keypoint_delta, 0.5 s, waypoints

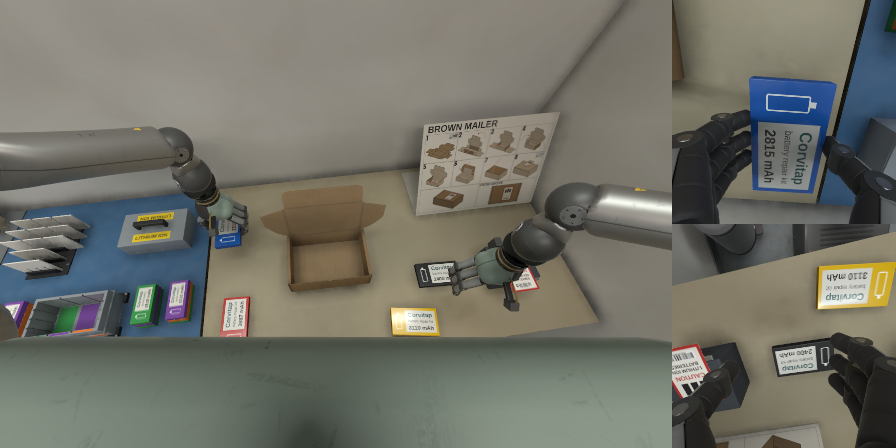R 350 660 207, 0 100 -1, -100 0 -1, 91, tips 0 -55 145, 23 54 146, 0 54 147, -23 54 146. L -313 706 390, 1 100 0, -99 1 -15, 67, tips 0 46 145, 23 -39 147, 0 -39 147, -23 -38 147. Base. Head 0 60. Camera 812, 0 87 49, 100 0 0

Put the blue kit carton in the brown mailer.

R503499494504501502495500502t500500500i500500500m500501500r500500500 L503495495513500503484501499t500492499i500506499m500505500r500505500 B465493479
